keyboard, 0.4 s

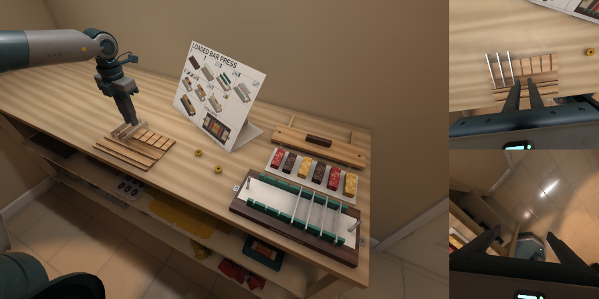R 578 436 139, 0 100 0, 22 0 -98, 128. L -338 456 592, 1 100 -1, 89 -1 -45, 20. Base. Camera 562, 0 72 70, 100 0 0

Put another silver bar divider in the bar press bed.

L> a18 f38 w11
